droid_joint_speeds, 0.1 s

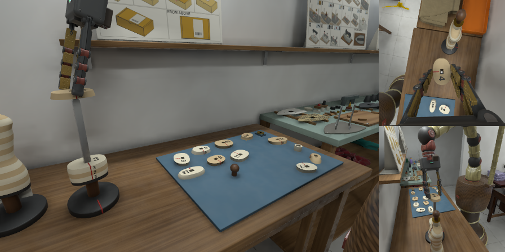R joints -30 26 18 69 17 60 108, 620 426 297, -2 29 -96, 100 7 0, 51. Torso joints 180. Camera 148 473 355, 76 -55 -34, -58 -81 1

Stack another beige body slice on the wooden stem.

[0.00, 0.02, 0.06, 0.05, 0.02, -0.13, -0.05, 0.62, 0.000]
